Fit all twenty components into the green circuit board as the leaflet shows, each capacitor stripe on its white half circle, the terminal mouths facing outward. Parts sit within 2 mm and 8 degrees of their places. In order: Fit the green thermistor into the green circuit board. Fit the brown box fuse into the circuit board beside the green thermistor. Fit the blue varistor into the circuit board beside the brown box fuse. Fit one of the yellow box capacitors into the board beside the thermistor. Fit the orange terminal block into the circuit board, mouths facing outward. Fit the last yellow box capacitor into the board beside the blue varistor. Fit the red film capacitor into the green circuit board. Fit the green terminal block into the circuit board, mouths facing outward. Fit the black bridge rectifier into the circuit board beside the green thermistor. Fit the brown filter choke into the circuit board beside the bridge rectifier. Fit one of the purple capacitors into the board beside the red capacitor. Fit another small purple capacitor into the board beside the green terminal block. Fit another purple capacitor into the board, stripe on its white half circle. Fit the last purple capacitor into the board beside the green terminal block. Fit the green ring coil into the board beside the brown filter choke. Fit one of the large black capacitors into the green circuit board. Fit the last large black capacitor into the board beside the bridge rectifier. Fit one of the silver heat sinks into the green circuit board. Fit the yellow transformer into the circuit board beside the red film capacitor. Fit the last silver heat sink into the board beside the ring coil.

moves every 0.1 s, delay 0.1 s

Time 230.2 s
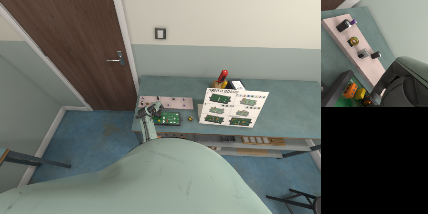C558 R499722376542591500510496599004t519539648i521570650m509554576r487552567e498664263

Rt500499500i500501500
Rt500499500i500501500
Rt500497500i499503500
hold
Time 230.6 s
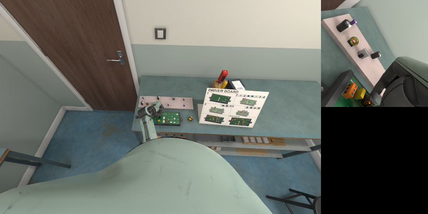C558 R499722376542591500510496599006t519537648i521571650m509554576r487551567e498664263

Rt500499500i499503500m500500502r500499502
Ri500502500m500499506r500499506
Rt501502500i500502500m500496507r500497508
R500500501t500501500m499500506r500498508
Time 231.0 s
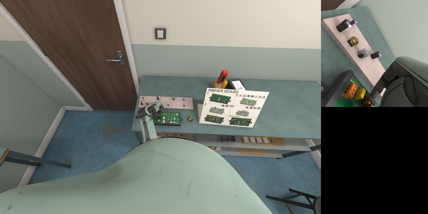C558 R499722376542591500510496599010t519535648i521575650m509554578r487550569e498664263

R500499501m499500503r500499506
R500492501m500500503r500501504
R501486502500499500500m500500503
R504488506500494499500r500500501
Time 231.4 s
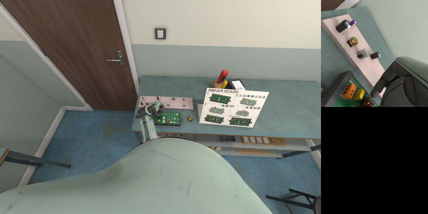C558 R499720377542591500510496599009t519536648i521576650m508552584r487548578e498664263

R509492510500488498500m500500503
R512496515501483497500m500500503
R514499518501480496500
R515501518501479496500m500501502r500500501
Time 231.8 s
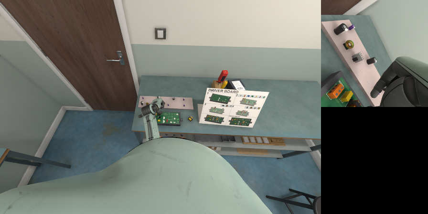C558 R503716381544590507493495600009t519536648i521576650m508552588r487548579e500664263

R515501518501478496500
R514501517502479496500m500500501
R514500516502481497500
R514500515502482497500
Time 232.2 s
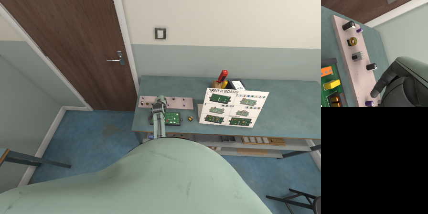C558 R509717390545586523461496592009t519536648i521576650m508553589r487548580e503664265

R513500515503482497500
R512501514503483498500
R511502513502486498500
R509503509502489498500
